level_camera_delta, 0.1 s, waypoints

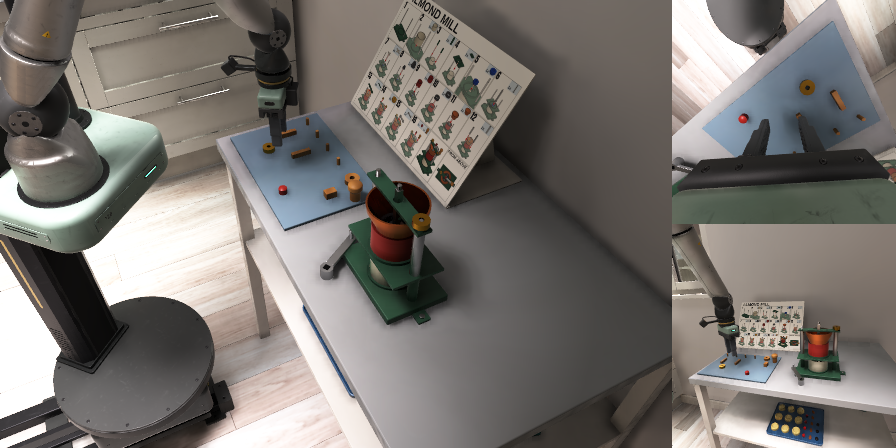R -125 712 978, 0 100 -1, 10 1 99, 41. Camera 806, -1 71 71, 100 1 0

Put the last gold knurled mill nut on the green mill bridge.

R467537548500467500500
